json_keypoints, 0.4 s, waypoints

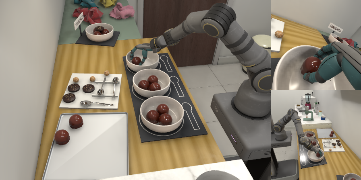R 455 -386 39, 39 6 -92, 65 -73 23, 41, tips 13 11 104, 17 64 105, 3 64 105. Base. Camera 625 615 697, -13 -76 -64, -99 16 0
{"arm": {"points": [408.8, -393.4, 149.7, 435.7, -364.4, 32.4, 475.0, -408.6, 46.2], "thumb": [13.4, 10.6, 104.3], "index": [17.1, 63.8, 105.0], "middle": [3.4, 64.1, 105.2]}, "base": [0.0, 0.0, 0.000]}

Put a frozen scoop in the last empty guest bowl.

{"arm": {"points": [409.6, -393.4, 147.2, 435.5, -363.4, 29.5, 476.7, -409.7, 43.9], "thumb": [14.5, 8.3, 104.5], "index": [17.1, 64.8, 105.0], "middle": [3.4, 65.7, 105.1]}, "base": [-0.1, 0.0, 0.000]}
